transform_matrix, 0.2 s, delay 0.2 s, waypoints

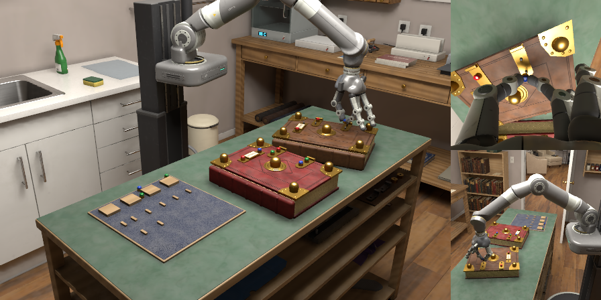R 716 132 983, 0 0 -100, 95 -32 0, 6, tips 0 -17 175, 30 103 173, 0 12 177, -30 102 174. Base. Camera 1200 -1557 1616, -48 77 -42, 85 53 0
matrix: 0.319 0.948 -0.001 0.716 0.948 -0.319 -0.002 0.132 -0.002 -0.001 -1.000 0.983; gripper: 0.006; thumb: 0.000 -0.017 0.175; index: 0.030 0.103 0.173; middle: 0.000 0.012 0.177; ring: -0.030 0.102 0.174
base: 0.000 0.000 0.000

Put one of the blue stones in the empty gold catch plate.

matrix: 0.309 0.951 0.006 0.716 0.951 -0.309 0.006 0.133 0.007 0.004 -1.000 0.976; gripper: 0.000; thumb: 0.000 0.000 0.168; index: 0.030 0.102 0.173; middle: 0.000 -0.011 0.166; ring: -0.030 0.108 0.170
